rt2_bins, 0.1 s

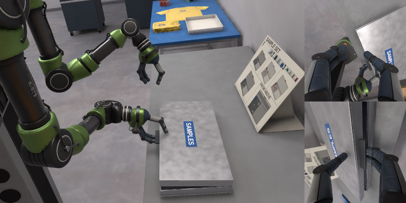R 420 18 86, 62 -17 -76, -74 19 -65, 38, tips 0 -28 145, 12 28 147, -12 28 146. L 453 220 221, 0 0 -100, 71 -70 0, 40, tips 0 29 145, 12 -28 147, -12 -28 146. Base. Camera 276 -832 778, 13 84 -53, 97 -23 -12

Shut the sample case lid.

0 128 128 124 128 128 128 182 128 128 128 128 128 128 128 128 128 128 128 128 128 128 128 173 128 128 128 128 128 128 128 128 128 128 128 128
